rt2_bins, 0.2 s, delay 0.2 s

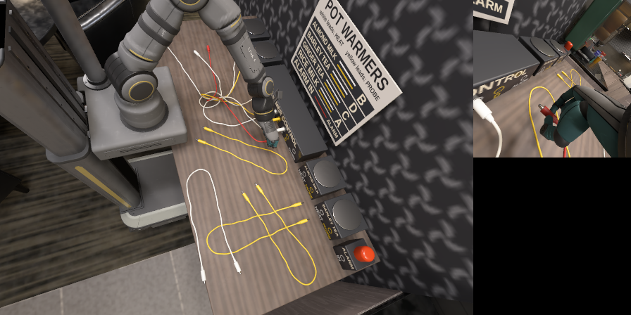R 447 -179 882, 11 2 -99, 9 -100 -1, 1, tips 16 29 90, 15 47 92, 5 38 53. Base. Camera 108 -474 1591, 26 34 -90, 94 -31 16

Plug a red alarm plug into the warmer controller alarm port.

0 128 123 124 129 127 124 255 128 128 128 128 128 128 128 128 128 128 128 128
